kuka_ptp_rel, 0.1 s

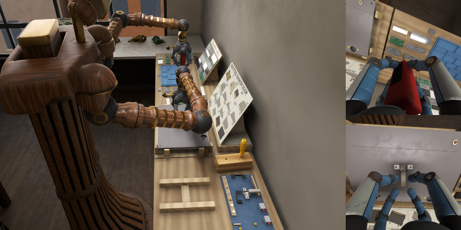R joints -1 68 -82 95 69 -99 54, 521 224 143, 0 0 -100, 78 62 0, 41, tips 0 -30 179, 31 0 178, 0 30 179, -31 0 178. L joints 79 102 -99 89 102 -82 -26, 619 644 281, -2 -1 -100, -83 56 1, 35, tips 0 29 177, 30 -3 177, 2 -26 176, -26 -2 176. Torso joints 401. Base. Camera 181 -1121 1097, 17 80 -57, 98 -21 -1

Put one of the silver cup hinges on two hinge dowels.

R: PTP_REL {A1 0.32, A2 -0.75, A3 -0.41, A4 0.09, A5 -0.98, A6 0.71, A7 0.27}
R: GRIP(41.6)
L: GRIP(20.6)
